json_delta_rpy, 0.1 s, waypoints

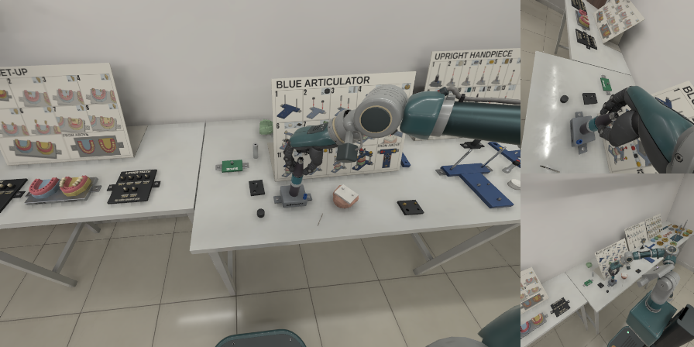R 471 -142 137, 3 4 -100, 60 80 5, 17, tips 15 30 124, 24 61 125, 6 61 126, -10 42 56, -22 41 51. Base. Head -6 49. Camera 130 -11 519, 65 -6 -75, -10 -100 0

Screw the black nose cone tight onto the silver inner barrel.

{"arm": {"position": {"x": -2.0, "y": 0.2, "z": 0.0}, "rotation": {"roll": 0.1, "pitch": 0.0, "yaw": -31.1}, "grip": 0.02, "thumb": {"thumb_x": 1.4, "thumb_y": 14.1, "thumb_z": -4.3}, "index": {"index_x": -2.1, "index_y": -8.6, "index_z": -2.1}, "middle": {"middle_x": -0.2, "middle_y": -10.0, "middle_z": -4.3}, "ring": {"ring_x": -0.9, "ring_y": 1.5, "ring_z": -0.6}, "little": {"little_x": 0.5, "little_y": -0.8, "little_z": 0.6}}, "head": {"pan": 0.8, "tilt": 0.1}}
